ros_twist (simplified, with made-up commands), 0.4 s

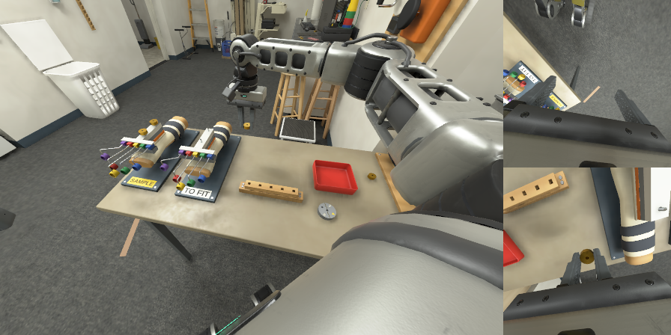R 540 -278 961, -1 0 -100, 74 68 0, 24. L 334 227 1095, 0 0 -100, 0 100 0, 110. Base. Head -31 47. Camera 108 -41 1277, 58 -35 -73, -51 -86 0

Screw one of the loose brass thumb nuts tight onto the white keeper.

right_twist: {linear: {x: 0.128, y: 0.228, z: 0.054}, angular: {x: 0.00, y: -0.01, z: 1.31}}
right_gripper: {position: 0.012}
left_twist: {linear: {x: 0.000, y: 0.000, z: 0.000}, angular: {x: 0.00, y: 0.00, z: 0.00}}
left_gripper: {position: 0.110}
cmd_vel: {linear: {x: 0.000, y: 0.000}, angular: {z: 0.000}}
head: {pan: 0.00, tilt: 0.00}
